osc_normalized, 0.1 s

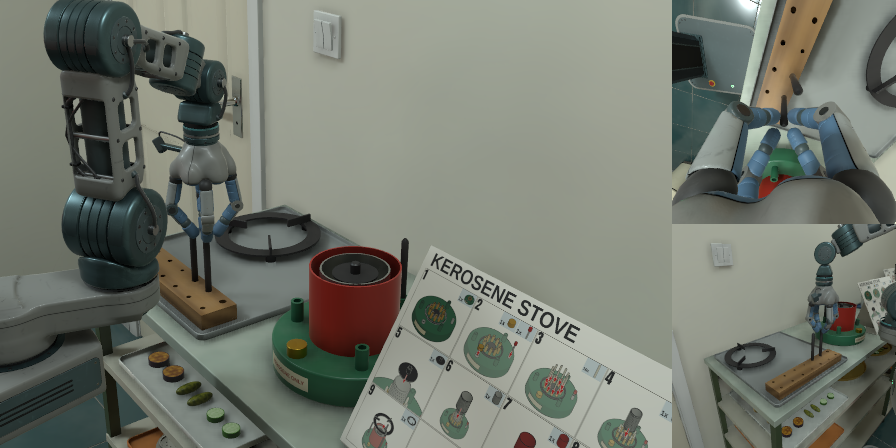R 446 8 157, 0 0 -100, 80 -60 0, 21, tips 0 -20 157, 20 0 157, 0 20 157, -20 0 157. Camera -439 -1031 752, 70 59 -40, 65 -76 2

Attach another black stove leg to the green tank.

[0.002, 0.001, -0.005, 0.000, 0.000, 0.000, 0.74, 0.000, 0.000, 0.000, 0.000, 0.000, 0.000, 0.000, 0.000, 0.000, 0.000, 0.000, 0.000]
